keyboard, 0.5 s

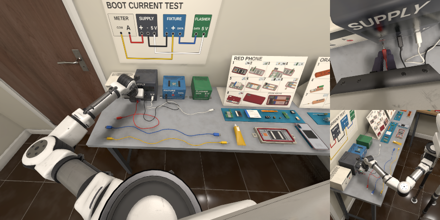R -172 546 559, 2 90 44, 100 0 -4, 11. Camera 596, 0 76 66, 100 0 0

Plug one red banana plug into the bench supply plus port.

> f1 w11 x11
